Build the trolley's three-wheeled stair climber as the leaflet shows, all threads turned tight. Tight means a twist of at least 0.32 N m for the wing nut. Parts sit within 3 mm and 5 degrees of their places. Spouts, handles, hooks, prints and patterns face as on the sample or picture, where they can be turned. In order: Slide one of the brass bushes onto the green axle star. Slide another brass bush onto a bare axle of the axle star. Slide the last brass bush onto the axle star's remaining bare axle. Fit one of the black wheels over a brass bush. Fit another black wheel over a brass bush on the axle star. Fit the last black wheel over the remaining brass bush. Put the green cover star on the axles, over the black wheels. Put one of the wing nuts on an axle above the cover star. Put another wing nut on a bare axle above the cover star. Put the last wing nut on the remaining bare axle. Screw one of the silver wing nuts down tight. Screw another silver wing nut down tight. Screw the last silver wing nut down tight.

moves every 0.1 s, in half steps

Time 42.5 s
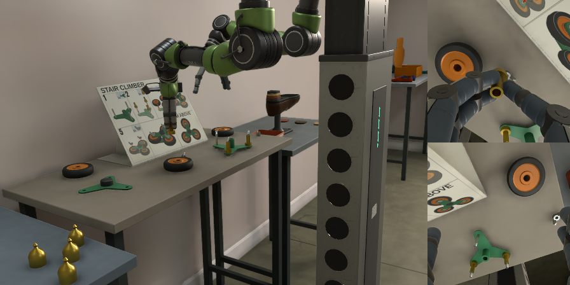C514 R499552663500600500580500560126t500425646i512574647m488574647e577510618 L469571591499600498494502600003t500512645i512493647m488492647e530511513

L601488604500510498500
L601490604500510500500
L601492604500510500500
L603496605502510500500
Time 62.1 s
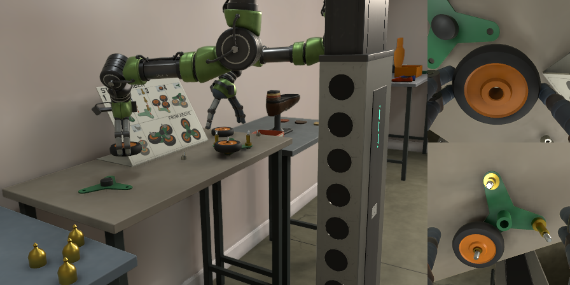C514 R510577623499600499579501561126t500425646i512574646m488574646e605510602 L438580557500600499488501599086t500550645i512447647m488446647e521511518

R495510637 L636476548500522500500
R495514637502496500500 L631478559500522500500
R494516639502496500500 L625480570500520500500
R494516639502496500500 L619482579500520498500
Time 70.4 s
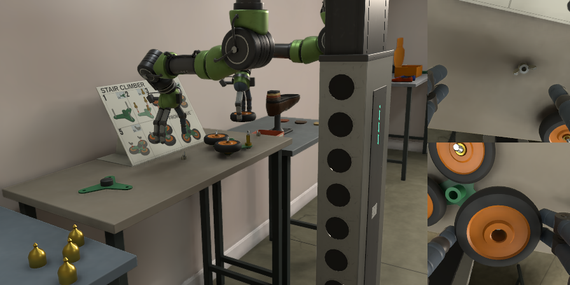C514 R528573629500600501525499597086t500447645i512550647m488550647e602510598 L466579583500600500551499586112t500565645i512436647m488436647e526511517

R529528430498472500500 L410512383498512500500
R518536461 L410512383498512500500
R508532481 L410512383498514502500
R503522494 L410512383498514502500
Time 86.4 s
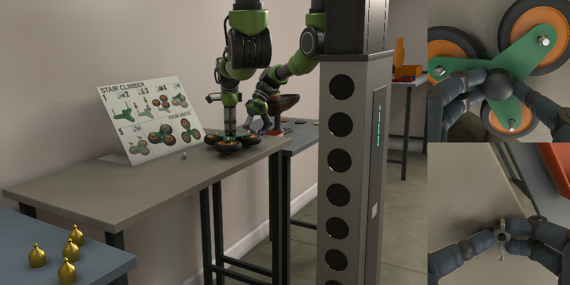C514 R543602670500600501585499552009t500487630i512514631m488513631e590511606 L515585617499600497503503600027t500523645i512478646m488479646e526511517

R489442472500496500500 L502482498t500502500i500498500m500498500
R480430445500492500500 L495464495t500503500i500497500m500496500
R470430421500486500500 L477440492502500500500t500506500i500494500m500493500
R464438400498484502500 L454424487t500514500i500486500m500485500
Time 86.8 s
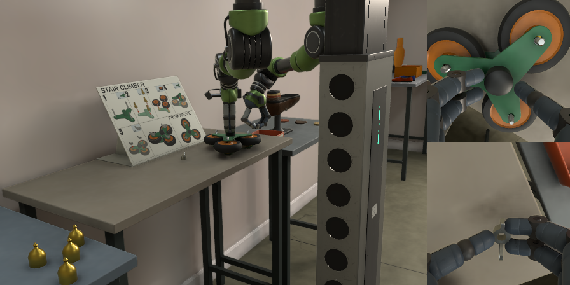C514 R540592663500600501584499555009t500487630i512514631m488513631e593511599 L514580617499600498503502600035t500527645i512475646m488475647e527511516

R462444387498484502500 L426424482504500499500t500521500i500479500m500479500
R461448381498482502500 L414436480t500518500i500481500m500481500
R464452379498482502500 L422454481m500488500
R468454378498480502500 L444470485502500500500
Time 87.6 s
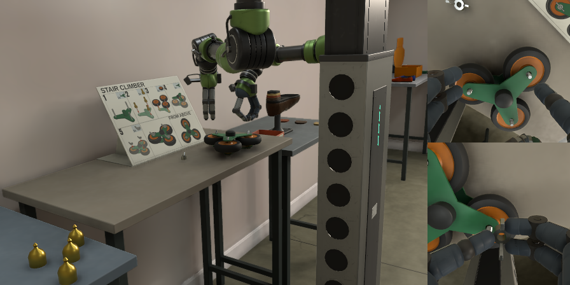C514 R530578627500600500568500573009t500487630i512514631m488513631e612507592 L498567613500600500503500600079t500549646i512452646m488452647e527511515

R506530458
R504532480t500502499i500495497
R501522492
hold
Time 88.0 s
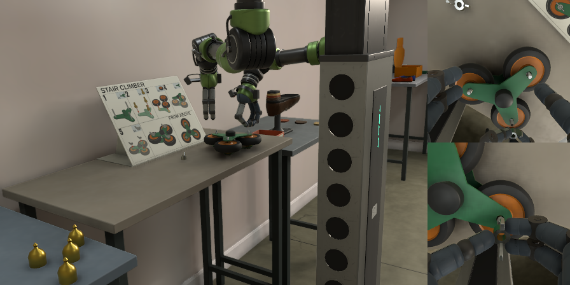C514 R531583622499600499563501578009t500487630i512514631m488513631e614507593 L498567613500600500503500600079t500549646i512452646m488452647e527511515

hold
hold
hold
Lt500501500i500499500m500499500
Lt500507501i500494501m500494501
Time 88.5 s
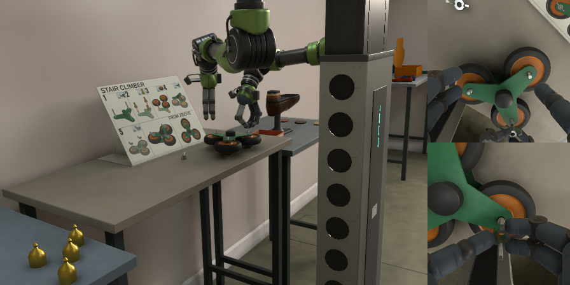C514 R531583622499600499563501578009t500487630i512514631m488513631e614507593 L498567613500600500503500600080t500549646i512452646m488452647e527511515

Lt500516502i500485502m500485502
Lt500518501i500478501m500482501
Lt500516500i500484500m500481499
Lt500512498i500489498m500488498
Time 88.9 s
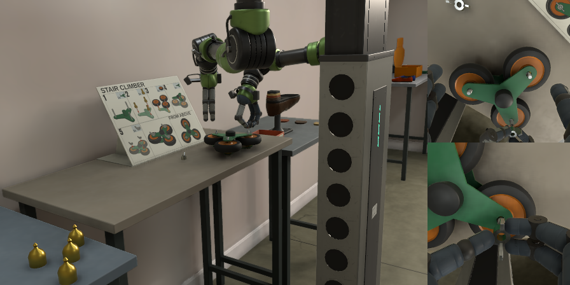C514 R531583622499600499563501578009t500487630i512514631m488513631e614507593 L498567613500600500503500600124t500570647i512430648m488429648e527511515

hold
hold
hold
R500502498
R500506500500498502500
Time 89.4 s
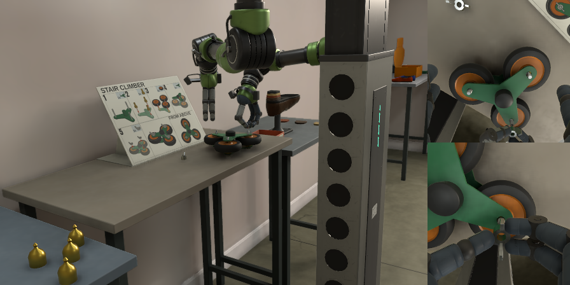C514 R531584622499600499563501578009t500487630i512514631m488513631e614507593 L498567613500600500503500600126t500575645i512426646m488426647e527511515

R500510500
R500512500502500502500
R502514500
R502514498
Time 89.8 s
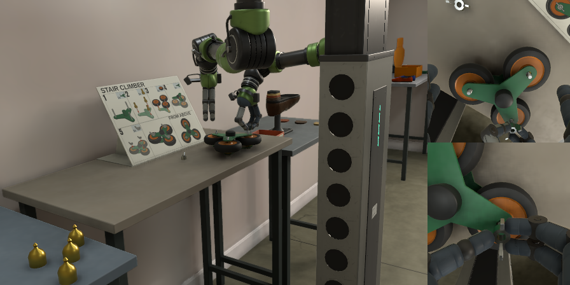C514 R531586622498600499563502578009t500487630i512514631m488513631e613507593 L498567613500600500503500600126t500575645i512426646m488426647e527511515

R502514498500500502500
R500514498
R500514498
R500512498
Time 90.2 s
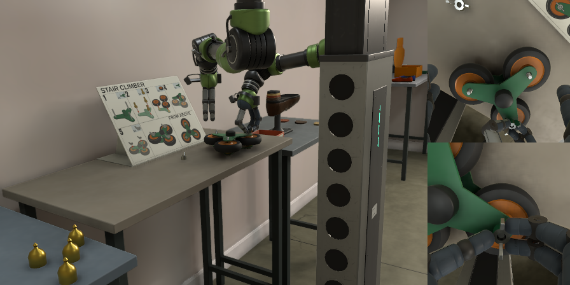C514 R531588622498600499562502578009t500487630i512514631m488513630e613507593 L498567613500600500503500600126t500575645i512426646m488426647e527511515

R502508498
R500498498
hold
hold
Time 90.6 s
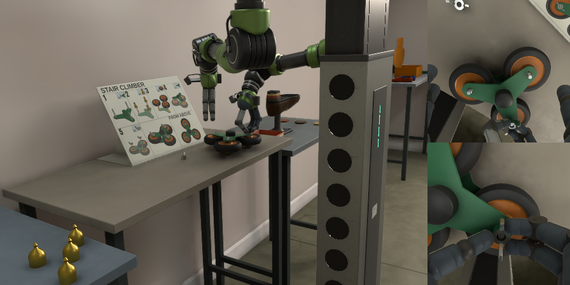C514 R531588622497600499563502578009t500487630i512514631m488513631e613507593 L498567613500600500503500600126t500575645i512426646m488426647e527511515

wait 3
Rt500502499i500497498m500499499
Rt500501500i500499500m500499500
Rt500499500i500501500m500501500
Rt500497500i500503500m500503500
Rt500496500i500504500m500504500
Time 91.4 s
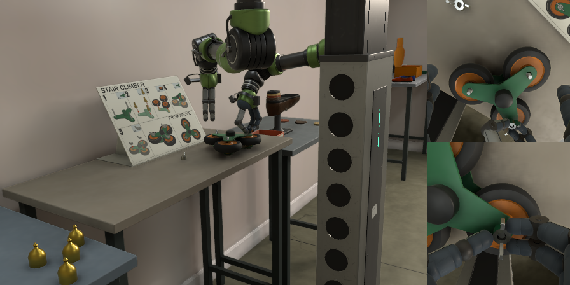C514 R530588622497600499562502578013t500485630i512516631m488515631e613507593 L498567613500600500503500600126t500575645i512426646m488426647e527511515

Rt500493500i500506500m500507500
Rt500491500i500507500m500508500
hold
hold
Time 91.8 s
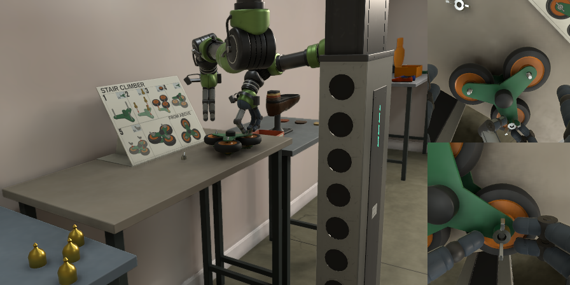C514 R530588622497600499562502578029t500476630i512522631m488522631e613507593 L498567613500600500503500600126t500575645i512426646m488426647e527511515

R502500498
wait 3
R502484498t500498500i500502500m500502500 Lt500497500i500503500m500502500
R500466500 Lt500489500i500511500m500511500
R500436500m500502500 Lt500488500i500512500m500512500
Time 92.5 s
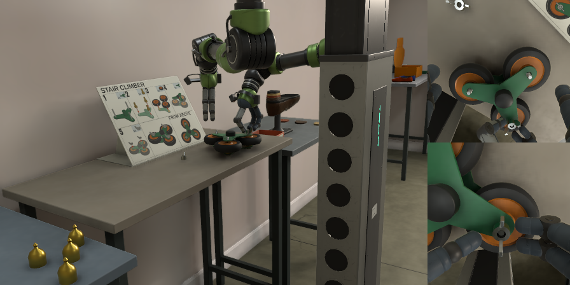C514 R531586622497600499562502578033t500474630i512524631m488524631e614507592 L498567613500600500503500600123t500571646i512431647m488431647e527511515

R498410502 Lt500489500i500511500m500511500
R495388505 Lt500489500i500511500m500510500
R488374512 Lt500489500i500511500m500511500
R480370523500500498500 Lt500489500i500511500m500510500
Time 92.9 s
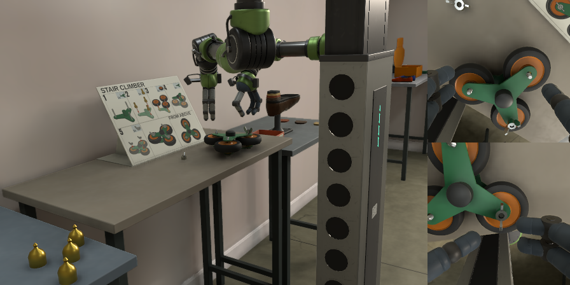C514 R530570623497600499562503578034t500474630i512525631m488525631e615506591 L498567613500600500503500600093t500556646i512446647m488445647e527511515

R469372533 Lt500499500i500501500m500500499
R457380545 Lt500494500i500505500m500504500
R447390555500500498500 L502500498t500501500i500500499m500499500
R437404568 L512506492500504500500t500495500i500504500m500504500
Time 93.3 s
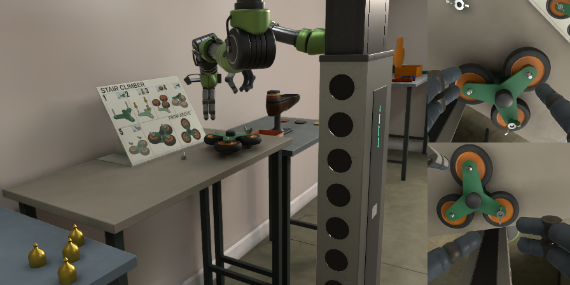C514 R523550629498600499563502578034t500474630i512525631m488525631e606509596 L498567613500600500503500600082t500550646i512452647m488450647e527511515

R428418578500500498500 L525512484500510500500t500498500i500501500
R421440587 L541520475500516500500t500497500i500504500
R416464592 L550526471500518500500t500491499i500508500m500507500
R416498592502500498500 L555530468500520500500t500500499i500499500m500501500
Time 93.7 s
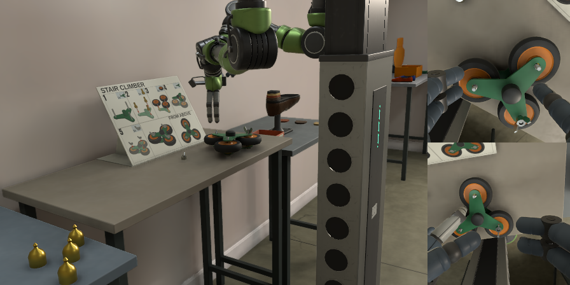C514 R513540641499600499563501578034t500474630i512525631m488525631e588511608 L502569611499600500509500600077t500547646i512454646m488452647e528511511

R418528589502500498500 L555534468500522500500i500497500
R429564576 L546538474500520498500t500505500
R444592561 L534542480500516498500
R462608542 L519538487500510498500
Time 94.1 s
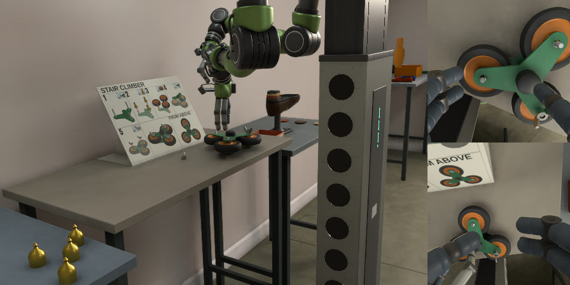C514 R499548656500600499563500578034t500474630i512525631m488525631e576510618 L511576606500600500521500598078t500548645i512453647m488453647e529511506

R477612526502500500500 L510532492500506500500
R490598512 L505524495
R497576506 L505518497498502500500
R500546500 L505510497498500500500
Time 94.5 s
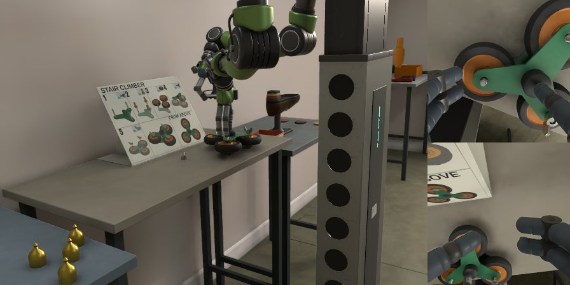C514 R496564660500600500563500578034t500474630i512525631m488525631e574509620 L512581605500600500524500597078t500548645i512453646m488453647e529511506

L505504497
R500508498 L507504497
L507504497
hold
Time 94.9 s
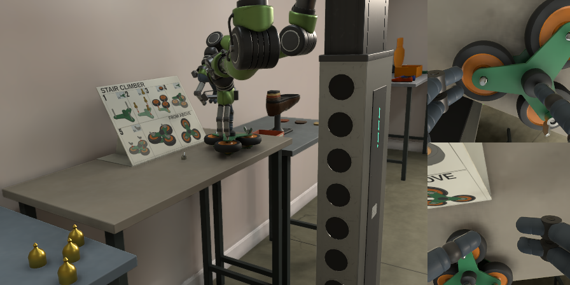C514 R496567660500600500563500578034t500474630i512525631m488525631e574509620 L512581605500600500523500597078t500548645i512453646m488453647e529511506

hold
hold
L496498499t500500501
L489494504
L479492512
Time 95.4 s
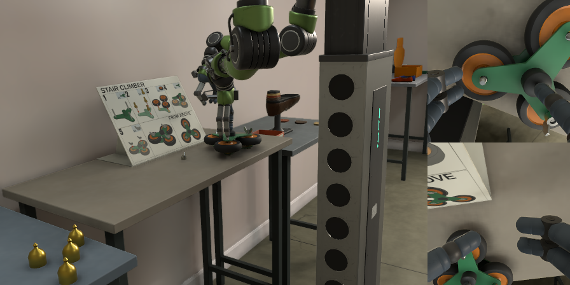C514 R496567660500600500563500578034t500474630i512525631m488525631e574509620 L512581606500600500523500597078t500549646i512453646m488453647e529511506

L472494519t500499500
L470500519
L472510517
L482520509
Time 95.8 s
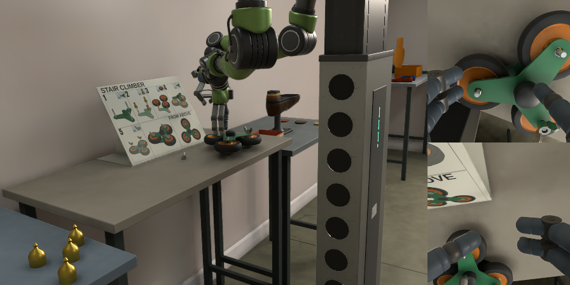C514 R496567660500600500563500578034t500474630i512525631m488525631e574509620 L507581609500600499524501597077t500548646i512453646m488453647e528511511

L493524503
L503520496
L507512493
L507506493
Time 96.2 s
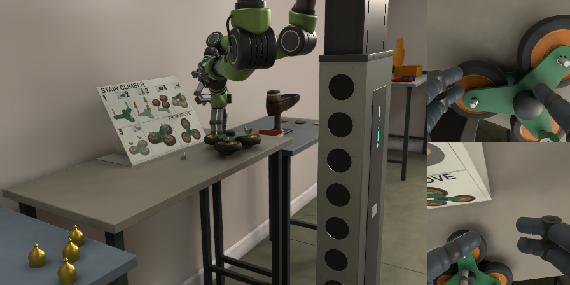C514 R496567660500600500563500578034t500474630i512525631m488525631e574509619 L507584609500600499524501597077t500548646i512453646m488453647e528511512

L507504495
hold
L505502497t500501500
hold
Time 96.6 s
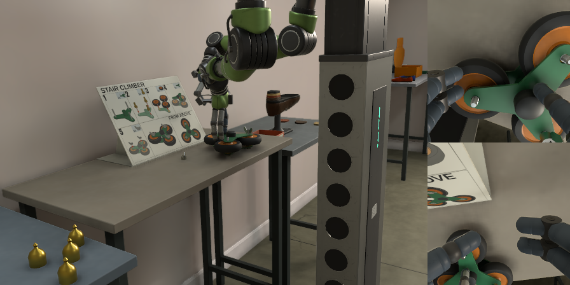C514 R496567660500600500563500578034t500474630i512525631m488525631e574509619 L507585609500600499523501597078t500548646i512453646m488453647e528511511

hold
hold
L498498500t500493494i500509492m500508492
L495496503t500489489i500512488m500512488
L495484503t500486486i500513486m500513486
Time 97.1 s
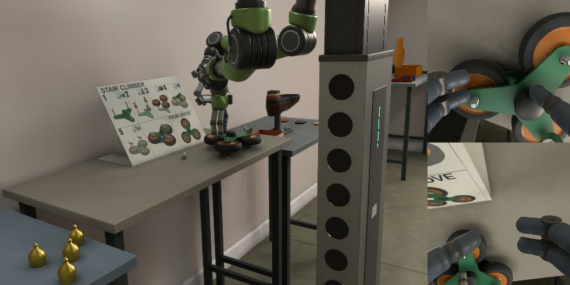C514 R496567660500600500563500578034t500474630i512525631m488525631e574509619 L507585609500600499523501597059t500540638i512464637m488464638e528511511

L494468501t500487489i500511491m500511491
L478444496t500493497i500500499m500500499
L461426489t500499499i500500499m500500499
L436422484502500500500t500500498i500502498m500500498
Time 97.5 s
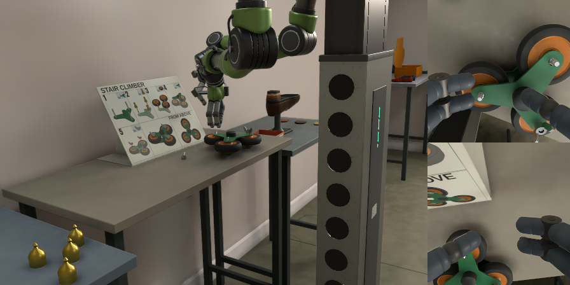C514 R496567660500600500563500578034t500474630i512525631m488525631e574509619 L503576608500600499523501597046t500531632i512469632m488469632e528511511

L419430479t500499498i500503498m500503498
L422446479i500503499m500503499
L438464482t500498499i500501499m500501499
L463480489t500494498i500503499m500503499
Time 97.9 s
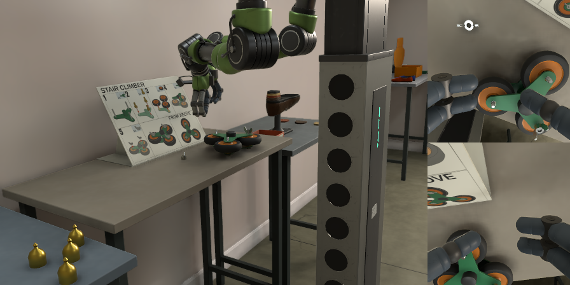C514 R496567660500600500563500578034t500474630i512525631m488525631e574509619 L491568606500600500523500597041t500529629i512472630m488471630e529511512

L483490493t500498500i500501500m500501500
Lt500496498i500503499m500504499
Lt500499500i500501500m500501500
Lt500496499i500503500m500503500
Lt500501502i500500501m500500501
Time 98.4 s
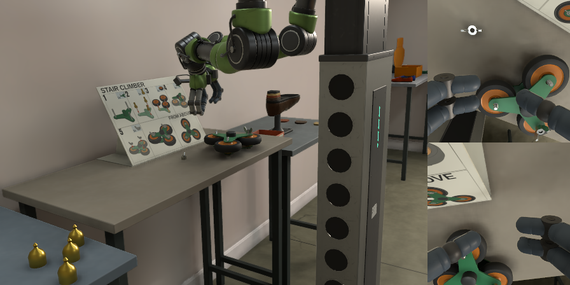C514 R496567660500600500563500578034t500474630i512525631m488525631e574509619 L490567605500600500524500597034t500525628i512474630m488474630e529511513

B498497502
Lt500502501 B493488510
B485474520
R510498502 B478462529
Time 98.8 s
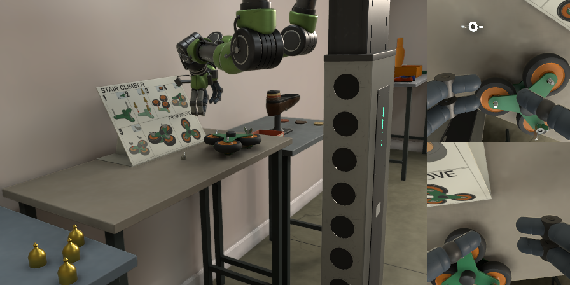C514 R496567659501600500561499579034t500474630i512525631m488525631e578509622 L491567605501600500522500598035t500526630i512474631m488474631e535511514

B474454534
B472451537
B472452537
B475457533
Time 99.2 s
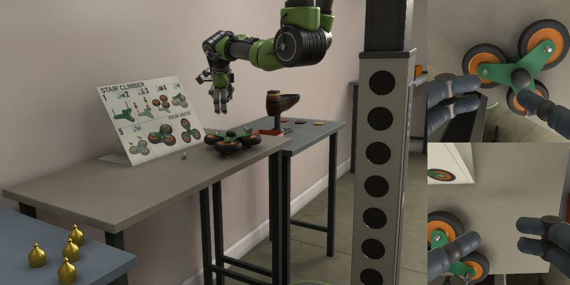C514 R509567662500600500551500586034t500474630i512525631m488525631e591510633 L511567607500600500510500600035t500526630i512474631m488474631e561511521

B481466526
B488478517
B495491508
B498492508
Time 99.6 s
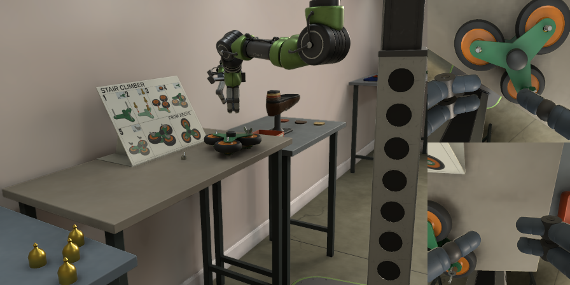C514 R513567664500600500546500589034t500474630i512525631m488525631e597509639 L518567609500600500504500600035t500526630i512474631m488474631e573511526

B496481516
B492465528
B489454536
B487448540
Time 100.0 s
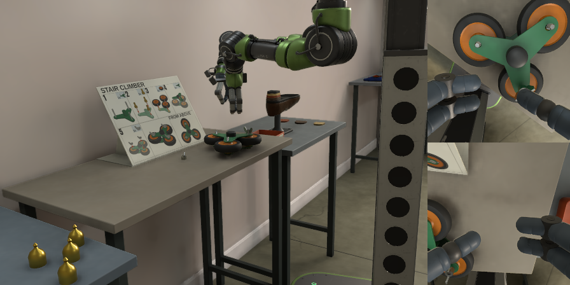C514 R512567665500600501539499592034t500474630i512525631m488525631e600510649 L521567611501600501496499600035t500526630i512474631m488474631e584511534

B487448540
B489454536
B492464529
B496478519
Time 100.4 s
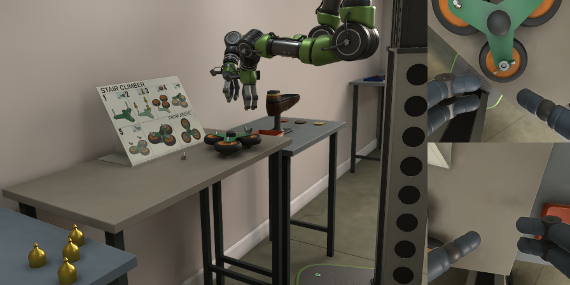C514 R517567674500600500529501596034t500474630i512525631m488525631e604509664 L532567621500600499486501599035t500526630i512474631m488474631e601511548

B499492508
hold
hold
hold
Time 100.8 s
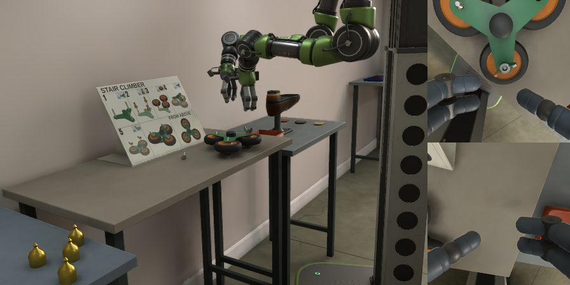C514 R515567672500600500528500596034t500474630i512525631m488525631e604509666 L531567619500600500484500599035t500526630i512474631m488474631e602511550

hold
hold
hold
hold
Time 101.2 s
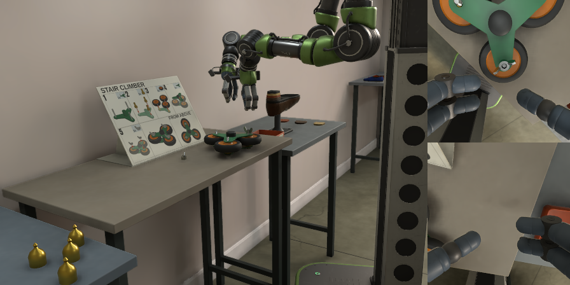C514 R516567673500600500528500596034t500474630i512525631m488525631e604509666 L531567620500600500485500599035t500526630i512474631m488474631e602511550

hold
hold
hold
hold
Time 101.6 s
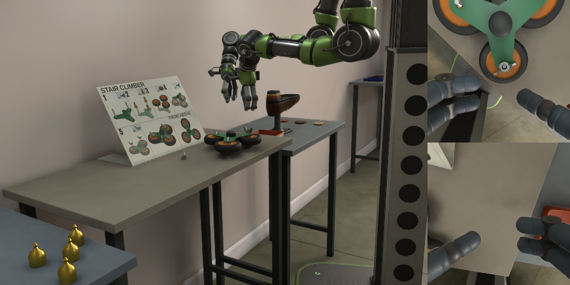C514 R516567673500600500528500596034t500474630i512525631m488525631e604509666 L531567620500600500484500599035t500526630i512474631m488474631e602511550

hold
R502498500 L500498500t500501500
R497490504504502503500t500491502i500509502m500509502 L494490497500496500500i500499500
R490482510507504507500t500483513i500517513m500517513 L481484490500490500500
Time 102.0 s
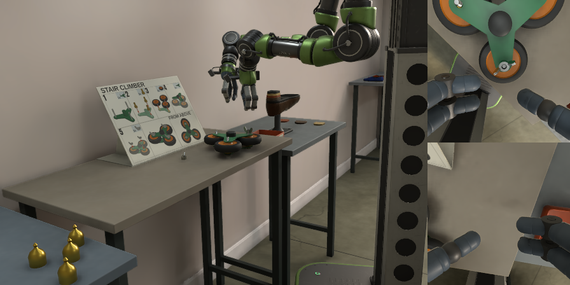C514 R516567673500600500528500596038t500472630i512527632m488527631e604509666 L531567620500600500484500599036t500527630i512474631m488474631e602511550

R474488528514506515500t500478515i500519514m500519514 L455490477500478500500
R457500545520508522500t500483511i500519511m500519511 L429504464500468500500
R444520563525512527500t500489504i500512504 L408520456500462500500
R432534573529512530500 L397534452500462500500
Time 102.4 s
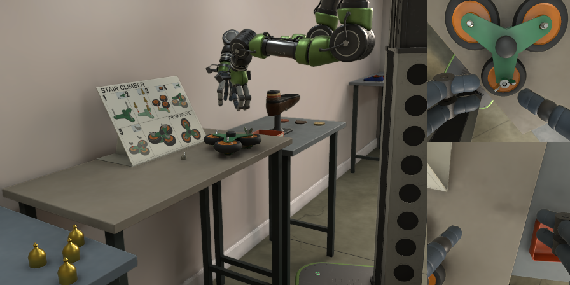C514 R510566679490599510533494594085t500449645i512551646m488551646e604509666 L522567616501600500470500595036t500527630i512474631m488474631e599511552

R426544580529514530500 L391542449500462502500
R424552581529512530500 L392548447500462502500
R426556582529512532500t500499500 L392550447500464502500
R426558580529512532500 L392552447500464502500
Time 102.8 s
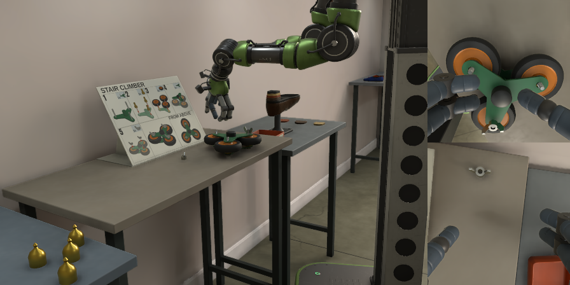C514 R497574693476594526541485590089t500446645i512552646m488553647e599508668 L504574608501600500450500587036t500527630i512474631m488474631e590511556

R429558576531514532500 L393554450500464502500
R434556571529514530500 L395554450500462502500
R449544556525510527500 L397554450500462502500
R466530538521508520500 L403550453500462502500
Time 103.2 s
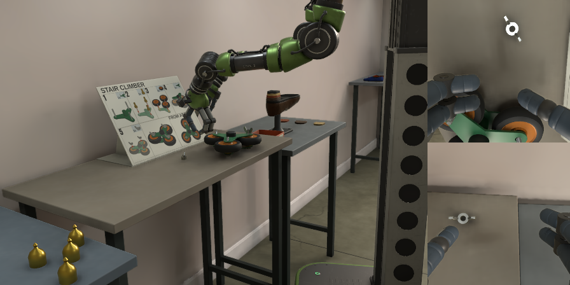C514 R486583705464583542550479584089t500446645i512553646m488553647e593506670 L486583600501600500434500575036t500527630i512474631m488474631e578509560

R484516521 L424540461500468502500
R494506509507502507500 L446528472498474502500
L470514484
hold
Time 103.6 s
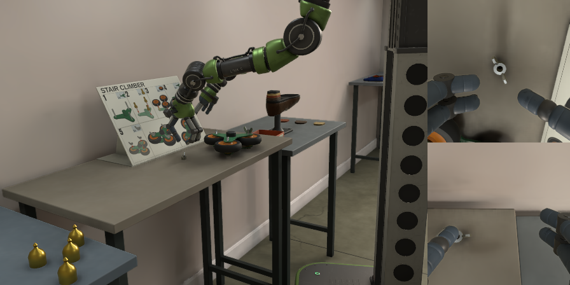C514 R483585708461579547553477582089t500446645i512553646m488553647e591506670 L475589595501600500423501564036t500527630i512474631m488474631e568506561

L496500497
hold
hold
R500508498
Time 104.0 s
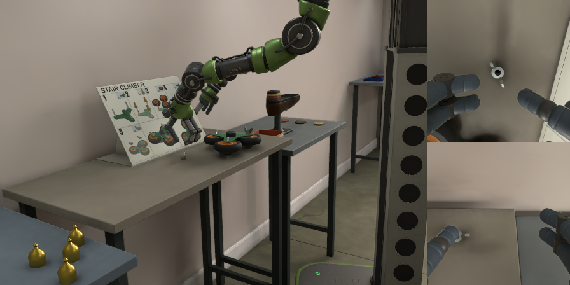C514 R483586708460579547553477582089t500446645i512553646m488553647e591506670 L475589595500600499422500563036t500527630i512474631m488474631e567505561

R500518498
R501528496
R501530496
R500530498
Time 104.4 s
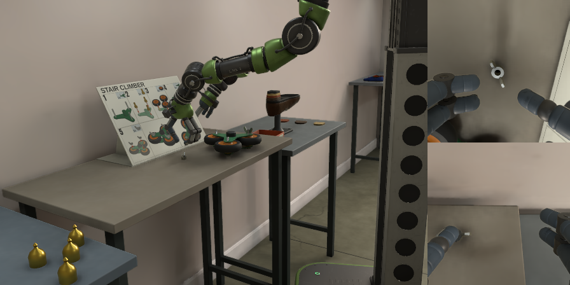C514 R483590707460579547553477582089t500446645i512553646m488553647e589505671 L475589595500600499422500563036t500527630i512474631m488474631e567505561

R500526498
R502522498
R504516499
R511508496
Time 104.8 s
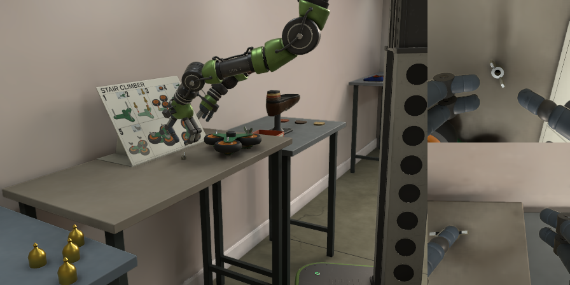C514 R483594707460579547553477582089t500446645i512553646m488553647e587504672 L475589595500600499422500563036t500527630i512474631m488474631e567506561

R521502496
R532502492
R538502491
R543502490
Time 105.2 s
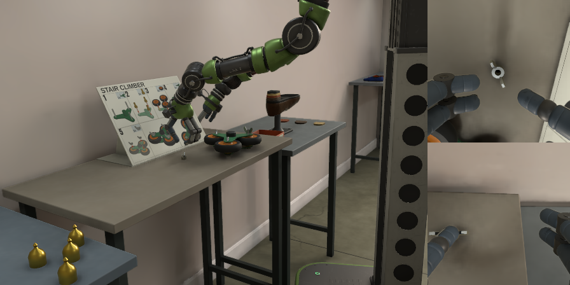C514 R487594706460579547553478582089t500446645i512553646m488553647e591506671 L475589595500600499422500563036t500527630i512474631m488474631e567505561

R545502490
R545502490
R545502490
R540502491
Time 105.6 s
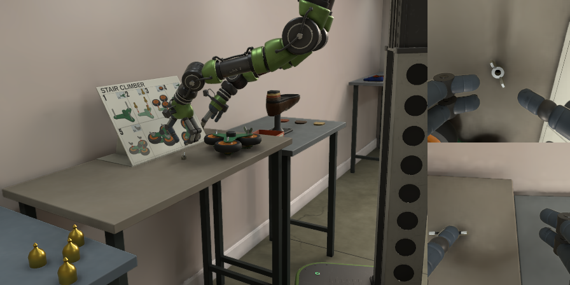C514 R494594705460579547553478582089t500446645i512553646m488553647e598508668 L475589595500600499422500563036t500527630i512474631m488474631e567505561

R536500492
R527494495
R517486497
R508474500
